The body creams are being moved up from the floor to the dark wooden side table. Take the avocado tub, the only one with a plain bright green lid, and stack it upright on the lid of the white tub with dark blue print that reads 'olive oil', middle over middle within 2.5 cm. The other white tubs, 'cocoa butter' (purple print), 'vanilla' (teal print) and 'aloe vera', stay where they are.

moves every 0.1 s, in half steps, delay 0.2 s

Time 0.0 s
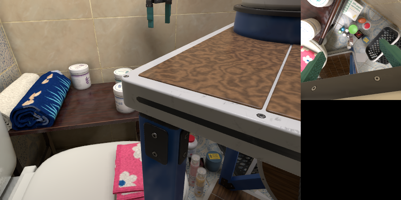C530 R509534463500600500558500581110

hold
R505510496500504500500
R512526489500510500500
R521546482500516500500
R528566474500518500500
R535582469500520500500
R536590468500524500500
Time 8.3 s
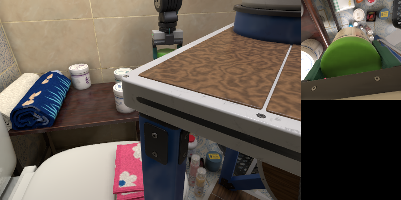C530 R513566441500600500599500515084

R399472468
R398482466
R399490468
R410502472
R425512476
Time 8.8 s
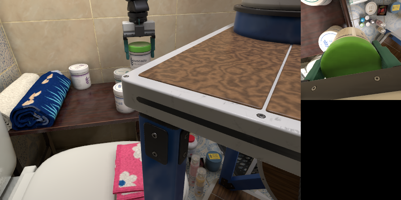C530 R487558432500600500599499516084

R449520485
R472524493
R489516498
R496504498
hold
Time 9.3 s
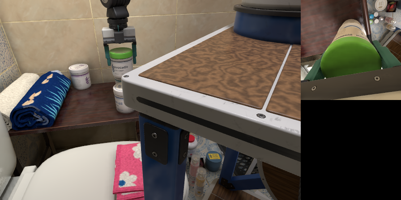C530 R472563427500600500599500516084

hold
R503516498
R505534494
R504542492
R504538495
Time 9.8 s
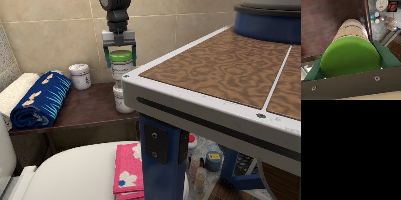C530 R472566427500600500599500516084

R503532498
R500520500
R500508500
hold
hold
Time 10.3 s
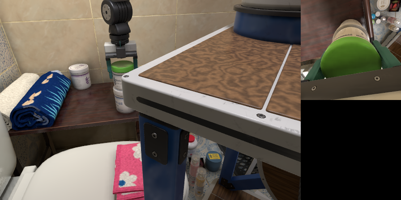C530 R473575426500600500599500516084

R502504499500500500526
hold
hold
hold
hold
hold
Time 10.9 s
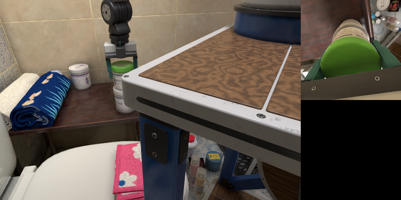C530 R473575426501600500599499516108

R500490500
R500476500
R500456500
R499436498
R500426500
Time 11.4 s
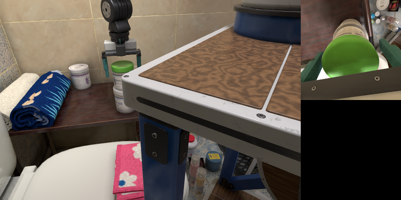C530 R473571426500600500599500516110

R500426500
R500436500
R500450500
R500470500
R500488500
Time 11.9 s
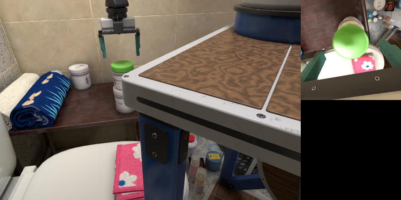C530 R473553426500600500599500516110

R500498500
hold
hold
hold
hold
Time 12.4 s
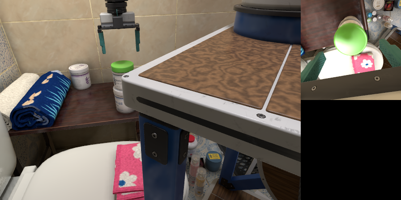C530 R473550426500600500599500516110

hold
hold
hold
hold
hold
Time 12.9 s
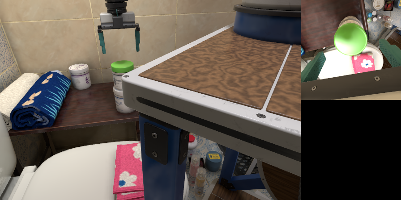C530 R473550426500600500599500516110

done
